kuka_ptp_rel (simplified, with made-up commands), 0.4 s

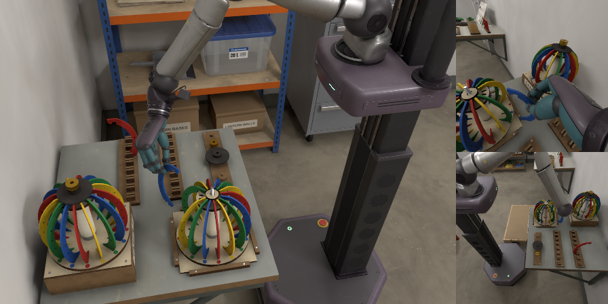R joints -2 71 -15 79 -92 -59 79, 594 91 188, -25 41 -88, 79 62 6, 0, tips 15 40 124, 24 54 125, 7 54 125, -10 38 59, -21 41 55. Torso joints 922. Base. Camera 593 923 991, -15 -72 -67, -98 19 1

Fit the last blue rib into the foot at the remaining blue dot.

PTP_REL {A1 -6.08, A2 3.99, A3 -0.29, A4 -7.83, A5 -9.60, A6 -6.96, A7 -0.73}
